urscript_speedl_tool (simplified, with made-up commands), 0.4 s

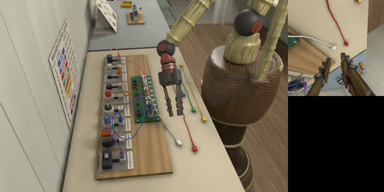R 124 689 768, 12 72 -69, 88 -40 -25, 27. Base. Camera 807, -1 62 79, 100 1 0

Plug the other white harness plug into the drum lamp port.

speedl(in_tool([-0.056, 0.023, 0.124, -0.22, 0.38, -1.40]), a=5)
rq_move(203)
set_base([0.000, 0.000, 0.000])
